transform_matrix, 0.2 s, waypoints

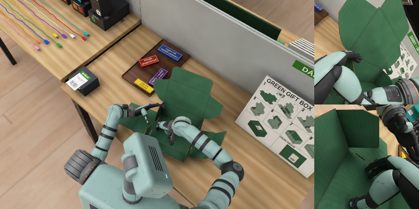R 467 89 15, 0 -3 -100, 24 97 -3, 59, tips 13 5 104, 19 81 105, 3 72 104. L 495 144 107, -11 -99 2, -98 12 18, 81, tips 13 26 94, 19 -103 95, 9 -104 96. Base. Camera -116 -202 1356, 45 26 -85, 48 -88 -1
right matrix: -0.972 0.235 0.002 0.467 0.235 0.971 -0.029 0.089 -0.008 -0.028 -1.000 0.015; gripper: 0.059; thumb: 0.013 0.005 0.104; index: 0.019 0.081 0.105; middle: 0.003 0.072 0.104
left matrix: 0.184 -0.976 -0.115 0.495 0.003 0.117 -0.993 0.144 0.983 0.182 0.024 0.107; gripper: 0.081; thumb: 0.013 0.026 0.094; index: 0.019 -0.103 0.095; middle: 0.009 -0.104 0.096
base: 0.000 0.000 0.000

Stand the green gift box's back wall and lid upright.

right matrix: -0.972 0.233 -0.014 0.467 0.234 0.970 -0.061 0.087 0.000 -0.063 -0.998 0.003; gripper: 0.063; index: 0.018 0.078 0.106; middle: 0.003 0.081 0.107
left matrix: 0.170 -0.975 -0.141 0.478 0.010 0.145 -0.989 0.146 0.985 0.167 0.035 0.096; index: 0.017 -0.103 0.095; middle: -0.001 -0.100 0.097
